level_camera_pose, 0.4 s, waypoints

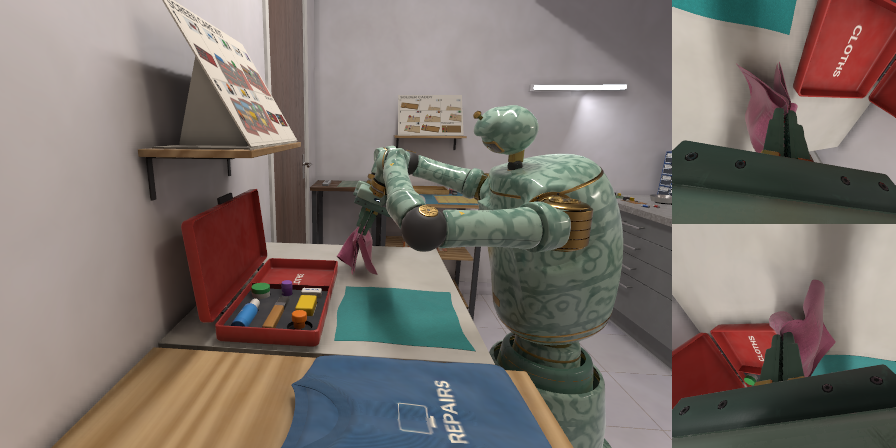R 79 281 1132, -36 93 -10, 93 35 -9, 2. L 80 279 1047, -34 92 19, -93 -36 9, 3. Base. Camera 427, 0 24 97, 100 -1 0
R520570533464593490593535491002 L520570512466592519407464509003 B500500500

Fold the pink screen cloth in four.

R520570533464593490593535491003 L520570512466592519407464509004
